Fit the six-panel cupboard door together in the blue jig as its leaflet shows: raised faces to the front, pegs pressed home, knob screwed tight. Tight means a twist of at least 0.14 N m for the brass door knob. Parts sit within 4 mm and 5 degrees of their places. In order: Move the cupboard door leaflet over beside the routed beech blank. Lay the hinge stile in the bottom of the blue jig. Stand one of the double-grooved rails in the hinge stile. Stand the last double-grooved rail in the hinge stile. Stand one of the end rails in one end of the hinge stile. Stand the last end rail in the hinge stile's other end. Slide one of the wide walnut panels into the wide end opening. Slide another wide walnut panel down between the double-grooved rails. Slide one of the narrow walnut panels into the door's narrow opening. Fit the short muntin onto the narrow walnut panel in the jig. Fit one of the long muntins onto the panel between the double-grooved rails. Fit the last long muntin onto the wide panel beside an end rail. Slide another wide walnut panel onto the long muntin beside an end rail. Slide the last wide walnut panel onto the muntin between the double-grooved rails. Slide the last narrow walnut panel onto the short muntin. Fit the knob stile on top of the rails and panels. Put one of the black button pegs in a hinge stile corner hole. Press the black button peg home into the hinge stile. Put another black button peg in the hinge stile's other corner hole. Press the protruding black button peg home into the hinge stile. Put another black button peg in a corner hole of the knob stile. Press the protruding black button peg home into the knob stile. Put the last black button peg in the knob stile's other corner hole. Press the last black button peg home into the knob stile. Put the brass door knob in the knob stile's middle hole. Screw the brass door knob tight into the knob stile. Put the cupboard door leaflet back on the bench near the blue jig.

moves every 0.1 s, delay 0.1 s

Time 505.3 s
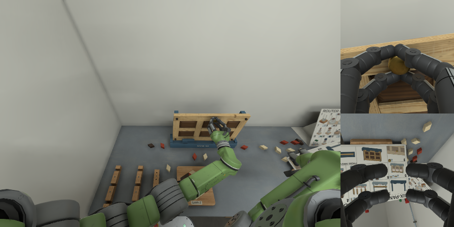C545 R635625296553579530476480595020t518482631i518518630m482518631r482482630e555628247 L564633366500500600599517500000t520505643i518490645m482496643r482511645e497617267 E500545

L500500499t498522503m500479502r500516501
Lt498510501m500492501r500507500
Lt499502500m500498500r500502500
L498499497
L498498490m500501500
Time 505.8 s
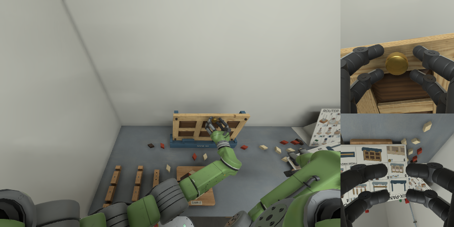C545 R635625296553579530476480595020t518482631i518518630m482518631r482482630e554628246 L564633365500500600598517500035t518526647i518475646m482474647r482526646e497617267 E500545

L497498483
L490495481
L481492482500500500500
L472487482
L466485480
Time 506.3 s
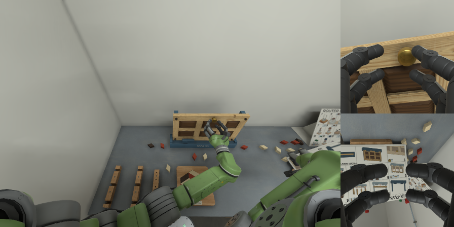C545 R635625296553579530476480595020t518482631i518518630m482518631r482482630e554628246 L558631357501500600598517499034t518525646i518475646m482475647r482525647e491619262 E500545

L467485481
L473488485e475499487
L484493492
hold
hold
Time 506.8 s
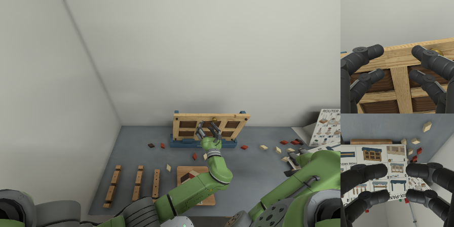C545 R635625296553579530476480595020t518482631i518518630m482518631r482482630e555628247 L547625351501500600598517499034t518525646i518475646m482475647r482525647e477621255 E500545

hold
Ri500501500 L499499499
Rt500494506i500507506m500506506r500494506
Rt500480514i500524515m500523515r500477515
Rt500459517i500543517m500543517r500457517
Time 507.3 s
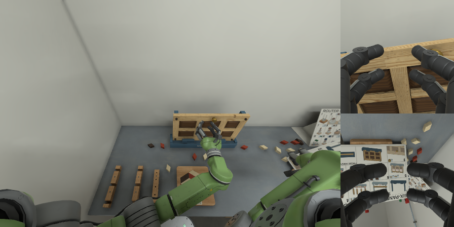C545 R635625296553579530476480595026t518479634i518521634m482521634r482479634e554628246 L546625351500500600598517500034t518525646i518475646m482475647r482525647e476621255 E500545

Rt500454510i500548509m500548509r500452509
Rt500465502
Rt500482498i500517498m500517498r500483498
Rr500494499
hold
